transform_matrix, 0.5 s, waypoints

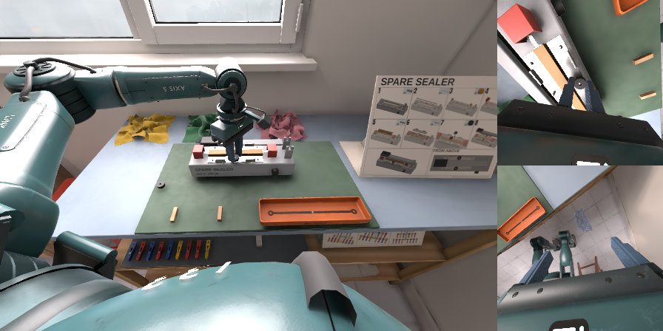R 337 -341 305, 0 1 -100, 0 -100 -1, 110. L 464 182 94, 1 1 -100, -94 35 0, 21. Base. Head 18 45. Camera 107 25 438, 67 22 -71, 31 -95 0
right matrix: 1.000 0.000 -0.001 0.337 0.001 -1.000 0.006 -0.341 -0.001 -0.006 -1.000 0.305; gripper: 0.110
left matrix: -0.346 -0.938 0.006 0.464 -0.938 0.346 0.007 0.182 -0.009 -0.003 -1.000 0.094; gripper: 0.021
base: 0.000 0.000 0.000
head: 0.313 0.784

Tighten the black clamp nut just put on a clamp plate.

right matrix: 1.000 0.000 0.001 0.336 0.000 -1.000 0.002 -0.340 0.001 -0.002 -1.000 0.305
left matrix: -0.322 -0.947 0.005 0.465 -0.947 0.322 0.005 0.182 -0.006 -0.003 -1.000 0.094; gripper: 0.036
head: 0.312 0.783
